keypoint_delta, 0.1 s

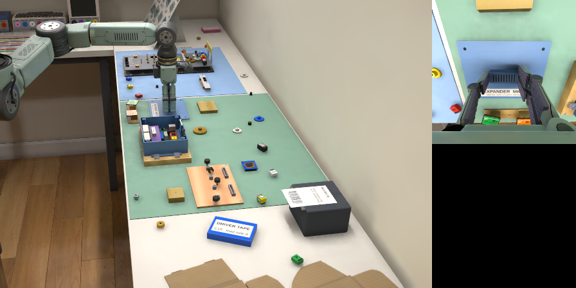R -149 768 1696, 0 100 0, 17 0 -99, 54. Base. Camera 1578, 1 48 88, 100 -2 0

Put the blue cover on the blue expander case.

R500495500502500491498500509 B500500500
